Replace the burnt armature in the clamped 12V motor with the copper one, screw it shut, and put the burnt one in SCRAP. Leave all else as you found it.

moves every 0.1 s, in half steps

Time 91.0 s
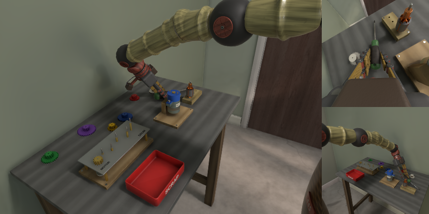C534 R494635476544581539551513415032e539538387

hold
hold
R503496497
hold
hold
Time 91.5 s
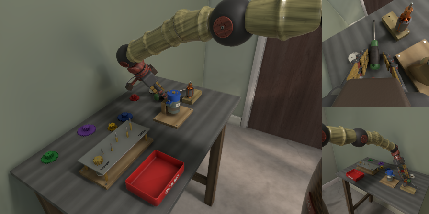C534 R494635475544581538551512415048e539538387

R503492497
R503484497
R504472495499500502500
R504452495496498502500
R504434495493498505516
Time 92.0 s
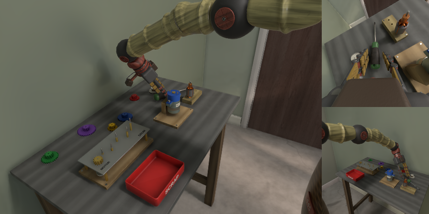C534 R494631475543582537551512415048e540533387

R505420491486496507500
R510416485481492510500
R511416478475488515500
R514422470469484519500
R514426467465482520500
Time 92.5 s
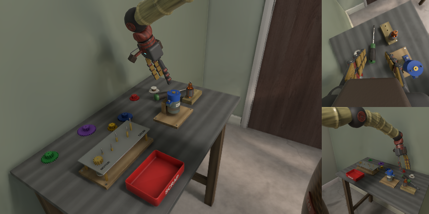C534 R496610471529593524559502419064e547510388

R515432463465482520500
R514442457465482523500
R518454450467482525500
R521468442467482527500
R523482434467480527500
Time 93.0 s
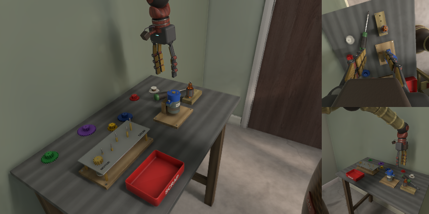C534 R500599459507600500572495431064e559490388

R523492428469480529500
R522498425469480529500
R522504432473482527500
R520510441477484525500
R516518456483490517500
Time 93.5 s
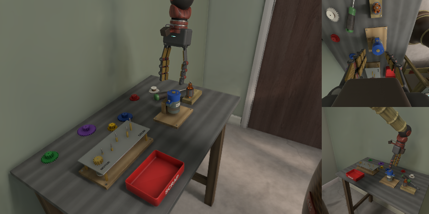C534 R505601444486596478583499444064e570481387

R510524469488494511500
R504522485495496506500
R502516494
hold
hold
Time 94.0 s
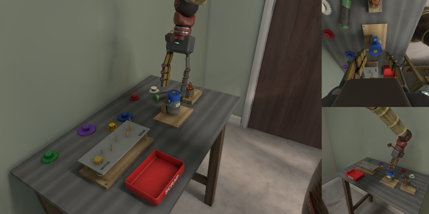C534 R505605441483595474584501446064e571483388

hold
hold
hold
R501502496
R501510496
R502522494498500499500
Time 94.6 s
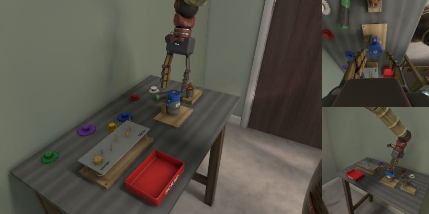C534 R505607441483595474584500446064e571483388

R501530496
R501532496
R501526496
R503516497
R501506498
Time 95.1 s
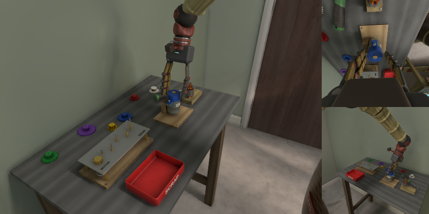C534 R505614441483595473584500446064e569488390

hold
hold
R503496497502500501460
R503496497500500500460
R503496497500500500460
Re497516497
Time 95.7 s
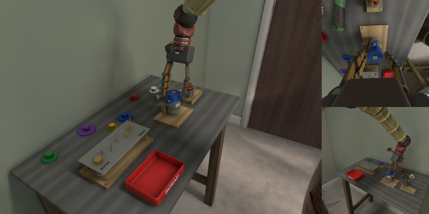C534 R505614441483595473584500446062e569488390

R501496498500500500460
R501494498500500500460
R503496497500500500460
R501496496502500501490
R501496496500500500490
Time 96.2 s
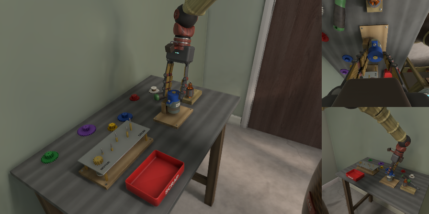C534 R505614441483595474584500446048e570488390

R500496497500500500490
hold
hold
R503496497
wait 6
R501494498
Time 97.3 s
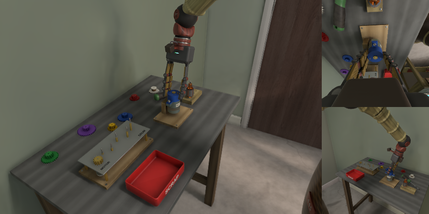C534 R505614441483595473584500446048e569488390

R501490498
R503488497
R503486497
hold
hold
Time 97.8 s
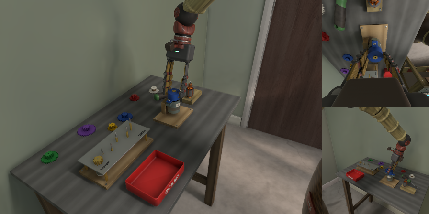C534 R505612441483595473584500446048e570487389

hold
R500492497
R500488497
R503474497
R503462497
R503446503502496501500
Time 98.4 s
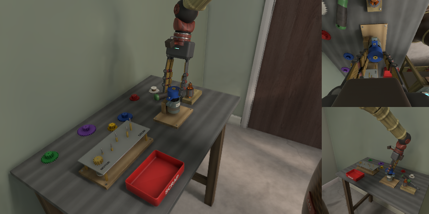C534 R505609441483595474584500446048e571485388

R508442506500490500500
R518450522500478500500
R527464540500464500500
R538484557498448499500
R545496568498436499500
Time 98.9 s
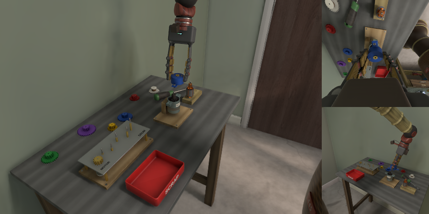C534 R509599446488595471593501463048e572486392

R548502573500430500500
R550500575502428501500
R551500573500428500500
R551500573501428498500
R551502573501428498500
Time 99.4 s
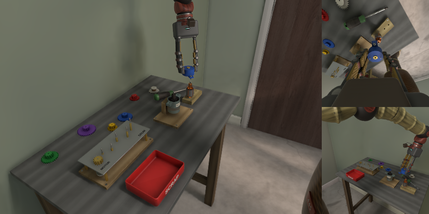C534 R523600468509595469596500529048e570501404

R550504572502428501500
R546512564502432501500
R539524553503438500500
R528544536503448500500
R516562518503458500500
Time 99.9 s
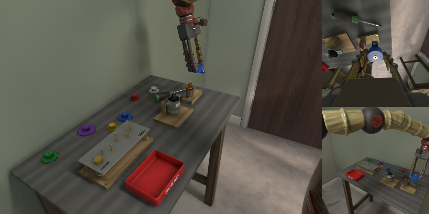C534 R533605483523595478566501575048e569514410

R506574505501472498500
R501576498501482498500
R501572496502490501500
R501562496
R504544495
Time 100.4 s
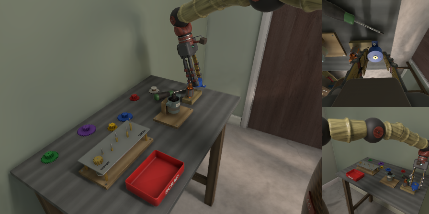C534 R533624484527595483554500584048e567525411

R503530497
R503518497
R501510496
R501502496
hold
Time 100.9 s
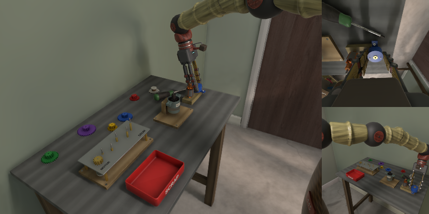C534 R533630484526595483554500584048e567528411

hold
R503498497500500500512
hold
hold
hold
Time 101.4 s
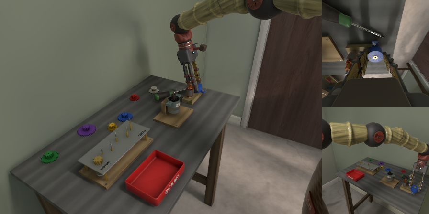C534 R533630485526595483554500584049e567529411

Re498526499
hold
R502494494
hold
R503492497
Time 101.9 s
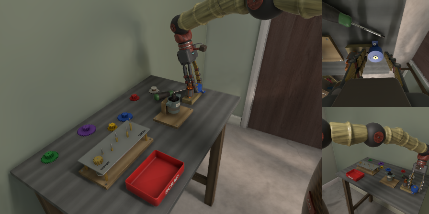C534 R533630484526595483554500584060e567529411

R503484497
R503472497500502500500
R501450496503504500500
R501430496503506500474
R499410494504510501500
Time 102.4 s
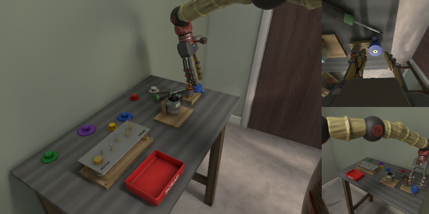C534 R533622484526595483556499583060e568522410

R499404489506514499500
R487410471510528500500
R472422452514544501500
R456442428522564502500
R446454412524580502500
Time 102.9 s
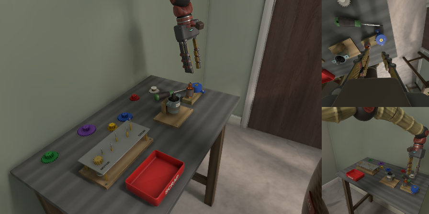C534 R528603476520597487578492562042e569500402

R439468398525590505500
R439476398522594508500
R440488399521596509500
R442496403517596511500
R447504413514586511500
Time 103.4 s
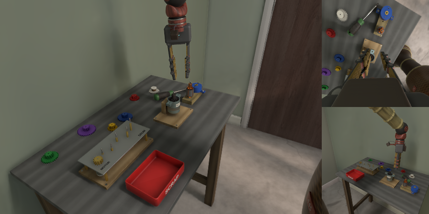C534 R511599449506600496597493477034e568481384

R456512425511574512500
R471520447506552508500
R483524468503532505500
R493520486500514503500
R499514494
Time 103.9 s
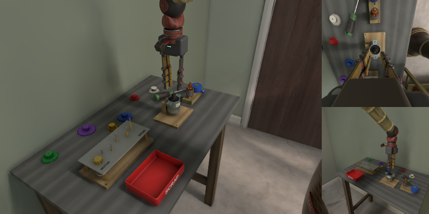C534 R505605440501600500584500446034e567478377

hold
R503498497
hold
Re501518498
hold
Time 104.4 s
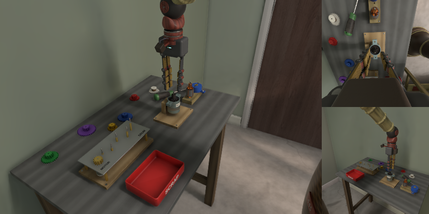C534 R505605440500600500584500446034e567479377

hold
hold
R501502498
R501510498
R501524498
R501534498
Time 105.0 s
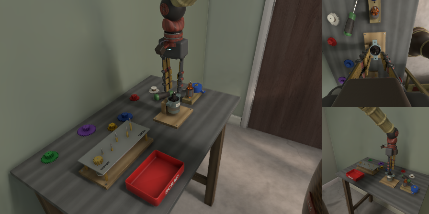C534 R505608440500600500584500446034e566481377

R503536497
R503530497
R501518496
R500506497
R500498497
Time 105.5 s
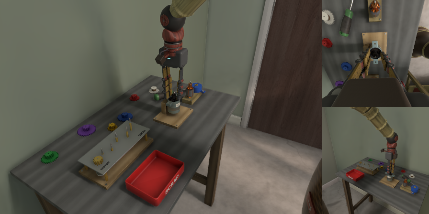C534 R505615440500600500584500446034e565485379

hold
R503496497502500501466
hold
R501496498
hold
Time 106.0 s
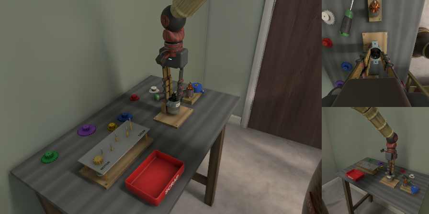C534 R505615440500600500584500446033e565484379

hold
hold
R503496497
hold
hold
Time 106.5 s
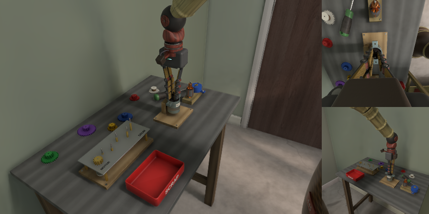C534 R505615440500600500584500446014e565484379

hold
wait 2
R501492498
R501488498
R501476498
R503462497
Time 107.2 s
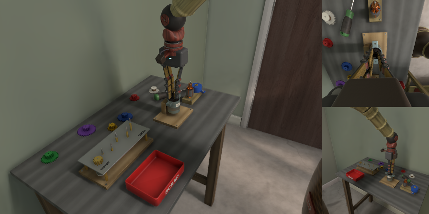C534 R505614440500600500584500446014e565484378

R503440497
R501424498
R498408499
R501406493497500500500
R498414483495500503500
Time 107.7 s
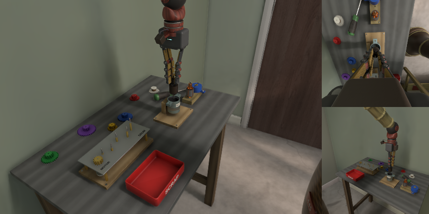C534 R505596440499600500584501446014e569474374

R495428468491502505500
R493454442485502509500
R486472419480500512500
R486492400476500517500
R482498392473502517500
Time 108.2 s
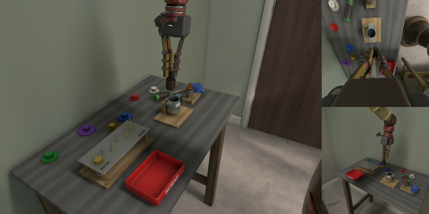C534 R502586425491599487584501446014e574466368

R482504390472502518500
R482506390472502518500
R482510390472502518500
R480510388472500518500
R480512385469500519500
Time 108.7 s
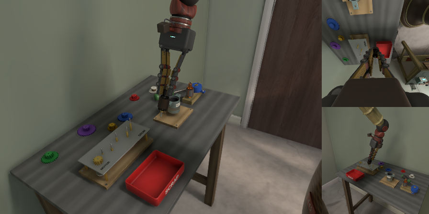C534 R497588400477592467583501444014e576464363

R482514387469500519500
R482522392472502518500
R483532401475502518500
R486552416477502515500
R489568434479500513500
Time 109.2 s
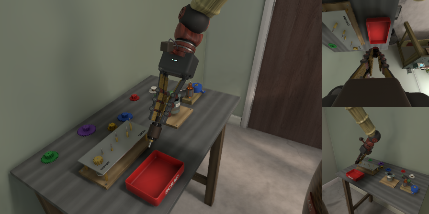C534 R492596373463576447583501444014e574469361

R494578451481500510500
R497576466485500509500
R501558477492502506500
R501536486496502505500
R504514493
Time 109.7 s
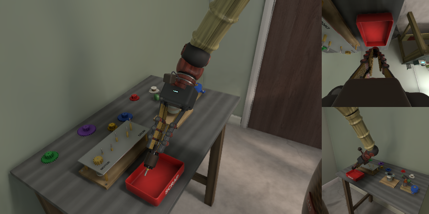C534 R490612365458567439582500443014e567481366

R504504495e501526496
Re505520497
hold
hold
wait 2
R501496498499500502500
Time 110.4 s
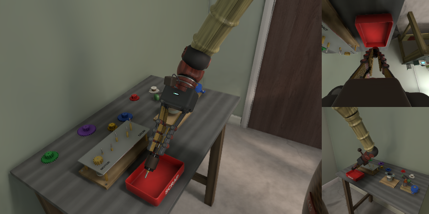C534 R490613364458567439582500443014e568483366

hold
hold
R503504500
R503512500500498500500
R501526498
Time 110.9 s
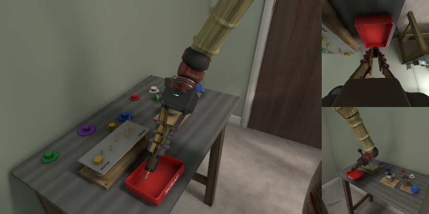C534 R490615364458567439583500443014e567484366

R500534500
R503540497
R504534498
R504524498
R503514500
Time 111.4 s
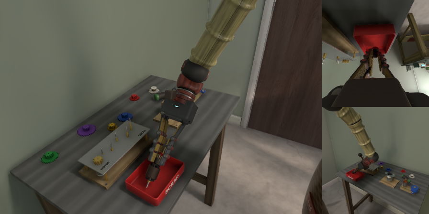C534 R490624364458567438583500444014e564491369

R502510501
R505512504
R506516508
R510520510
R508520509
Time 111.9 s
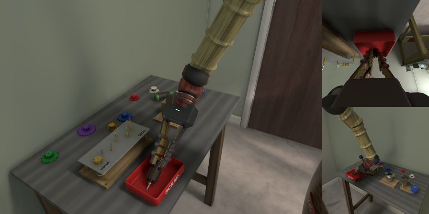C534 R491628366458566438583500444014e563494371

R506518508
hold
hold
hold
R500500497503500500521
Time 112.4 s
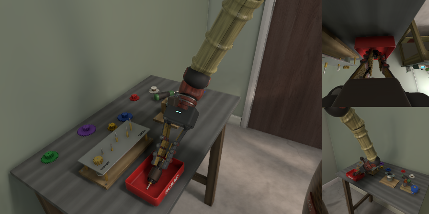C534 R492630367458566438583500444014e563496373

hold
hold
hold
hold
hold
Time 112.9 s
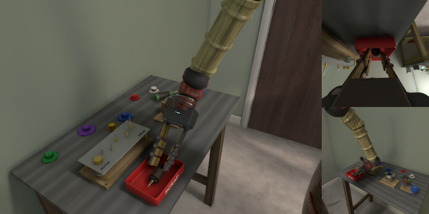C534 R492631367458567438583500444031e563496372

hold
hold
R501492498
R501482498
R501464498501500498500e509480486
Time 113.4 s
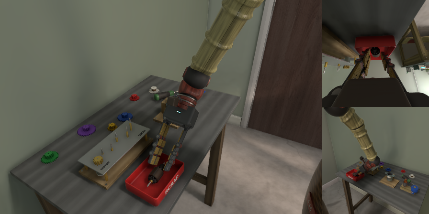C534 R492629367458567438583500444036e564495372

R504442498503500497500e515464479
R505422507507500495500
R505408522509500495500
R508408548512500492500
R512408574515498489500
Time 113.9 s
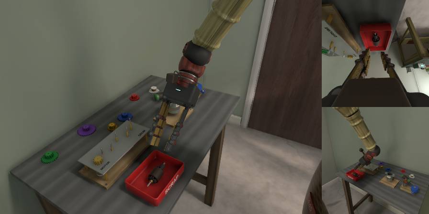C534 R493611372460572443582501443036e570481366

R519418596517498488500
R525432611521498487500
R533454618523498485500
R536472623524498483500
R541488627524500483500
